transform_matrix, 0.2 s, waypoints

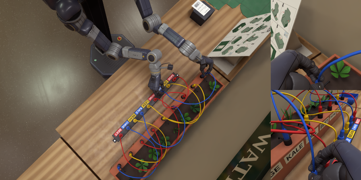R 684 -108 942, 58 17 -80, 28 -96 0, 3, tips 15 38 124, 23 53 125, 6 60 125, -10 40 63, -21 39 57. L 793 139 999, 55 -24 -80, -40 -92 0, 1, tips 17 -39 124, 25 -52 124, 7 -60 125, -10 -40 62, -21 -39 56. Base. Camera 691 -379 1932, -13 16 -98, 71 70 2
right matrix: 0.765 0.284 0.578 0.684 0.226 -0.959 0.172 -0.108 0.603 -0.001 -0.798 0.942; gripper: 0.003; thumb: 0.015 0.038 0.124; index: 0.023 0.053 0.125; middle: 0.006 0.060 0.125; ring: -0.010 0.040 0.063; little: -0.021 0.039 0.057
left matrix: 0.735 -0.400 0.548 0.793 -0.320 -0.917 -0.240 0.139 0.598 0.001 -0.802 0.999; gripper: 0.001; thumb: 0.017 -0.039 0.124; index: 0.025 -0.052 0.124; middle: 0.007 -0.060 0.125; ring: -0.010 -0.040 0.062; little: -0.021 -0.039 0.056
base: 0.000 0.000 0.000

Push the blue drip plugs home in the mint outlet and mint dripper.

right matrix: 0.765 0.283 0.579 0.684 0.225 -0.959 0.172 -0.108 0.604 -0.002 -0.797 0.938; gripper: 0.000; thumb: 0.019 0.067 0.110; index: 0.020 0.040 0.119; middle: 0.005 0.046 0.118; ring: -0.010 0.040 0.061; little: -0.020 0.040 0.055
left matrix: 0.734 -0.399 0.550 0.794 -0.320 -0.917 -0.238 0.139 0.599 -0.001 -0.801 0.996; gripper: 0.000; thumb: 0.020 -0.077 0.103; index: 0.020 -0.036 0.116; middle: 0.005 -0.040 0.115; ring: -0.010 -0.040 0.060; little: -0.020 -0.040 0.054
